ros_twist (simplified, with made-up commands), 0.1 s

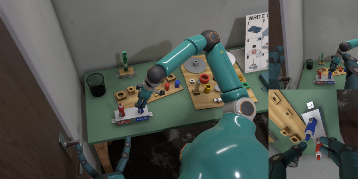R 475 -46 168, 36 7 -93, -55 82 -16, 27, tips 0 -23 145, 12 22 147, -12 21 147. L 317 295 428, 77 -63 11, -63 -78 -3, 126, tips 0 75 145, 12 -74 147, -12 -74 147. Base. Camera 11 456 1068, 45 -46 -77, -76 -65 -6

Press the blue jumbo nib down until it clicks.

right_twist: {linear: {x: -0.008, y: 0.014, z: -0.007}, angular: {x: -0.18, y: -0.17, z: -0.04}}
right_gripper: {position: 0.028}
right_thumb: {thumb_x: 0.000, thumb_y: 0.000, thumb_z: 0.000}
right_index: {index_x: 0.000, index_y: 0.000, index_z: 0.000}
right_middle: {middle_x: 0.000, middle_y: 0.000, middle_z: 0.000}
left_twist: {linear: {x: 0.000, y: 0.000, z: 0.000}, angular: {x: 0.00, y: 0.00, z: 0.00}}
left_gripper: {position: 0.126}
left_thumb: {thumb_x: 0.000, thumb_y: 0.000, thumb_z: 0.000}
left_index: {index_x: 0.000, index_y: 0.000, index_z: 0.000}
left_middle: {middle_x: 0.000, middle_y: 0.000, middle_z: 0.000}
cmd_vel: {linear: {x: 0.000, y: 0.000}, angular: {z: 0.00}}
